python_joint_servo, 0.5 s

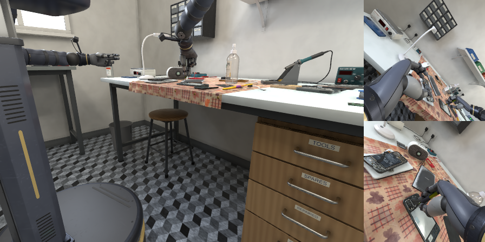R joints 82 51 -119 107 16 -35 86, 548 -193 819, 14 6 -99, 94 31 15, 2, tips 15 38 123, 24 56 126, 5 54 125, -10 43 56, -22 42 51. L joints -17 27 7 103 120 -36 -3, 471 229 904, 29 -96 0, -96 -29 0, 35, tips 15 -22 124, 24 -72 125, 6 -72 125, -10 -40 66, -22 -39 59. Torso joints 704. Base. Camera -283 -670 856, 82 49 -29, 52 -86 0
right.servo_j([1.431, 0.894, -2.079, 1.862, 0.275, -0.616, 1.492])
right.gripper.move(0.002)
right.move_thumb(0.015, 0.038, 0.123)
right.move_index(0.024, 0.056, 0.126)
right.move_middle(0.005, 0.054, 0.125)
right.move_ring(-0.010, 0.043, 0.056)
right.move_little(-0.022, 0.042, 0.051)
left.servo_j([-0.289, 0.463, 0.122, 1.801, 2.090, -0.633, -0.053])
left.gripper.move(0.035)
left.move_thumb(0.015, -0.022, 0.124)
left.move_index(0.024, -0.072, 0.125)
left.move_middle(0.006, -0.072, 0.125)
left.move_ring(-0.010, -0.040, 0.066)
left.move_little(-0.022, -0.039, 0.059)
torso.move(0.704)
base.move(0.000, 0.000, 0.000)

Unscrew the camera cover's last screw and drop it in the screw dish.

right.servo_j([1.430, 0.897, -2.078, 1.864, 0.272, -0.617, 1.492])
right.gripper.move(0.000)
right.move_thumb(0.017, 0.050, 0.119)
right.move_index(0.021, 0.043, 0.121)
right.move_middle(0.006, 0.051, 0.123)
right.move_ring(-0.011, 0.043, 0.056)
right.move_little(-0.021, 0.042, 0.051)
left.move_thumb(0.016, -0.022, 0.124)
left.move_index(0.024, -0.071, 0.125)
left.move_little(-0.021, -0.039, 0.059)
